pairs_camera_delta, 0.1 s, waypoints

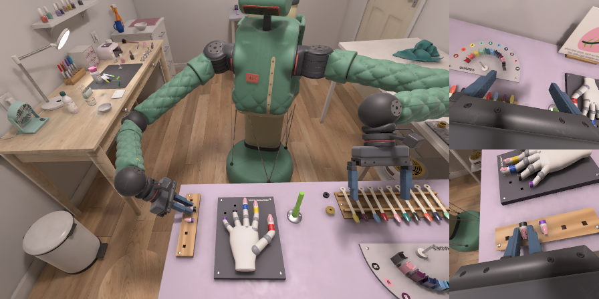R -122 196 725, 73 50 47, -2 71 -71, 15. L 383 113 534, 2 100 2, -100 2 7, 110. Base. Camera 675, -7 -70 -71

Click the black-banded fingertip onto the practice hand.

R: position x=+0 y=-2 z=-3 rotation rx=-0.1 ry=+0.0 rz=+0.0 grip=-14 | L: position x=+0 y=+0 z=+0 | base forward=+0 left=+0 turn_left=+0.0
